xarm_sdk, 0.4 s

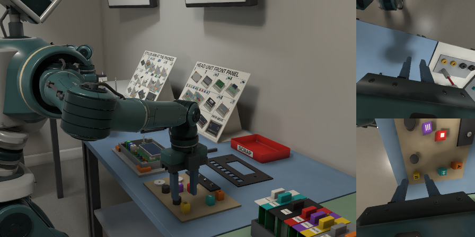R 258 -452 60, 0 0 -100, 99 -12 0, 44. L 402 353 130, -1 0 -100, 19 98 0, 23. Base. Camera -311 -1129 507, 61 75 -27, 78 -63 0
right.set_servo_cartesian([258.3, -452.3, 60.1, 179.9, -0.1, 82.9])
right.set_gripper_position(341)
left.set_servo_cartesian([401.5, 353.3, 130.4, -179.8, -0.3, 168.9])
left.set_gripper_position(180)
base.move(0.0, 0.0, 0.0)

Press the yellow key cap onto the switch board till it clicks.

right.set_servo_cartesian([258.5, -451.7, 55.2, 179.8, 0.0, 82.7])
left.set_servo_cartesian([401.3, 353.4, 130.2, -179.8, -0.3, 168.9])
base.move(-0.1, -0.1, 0.0)
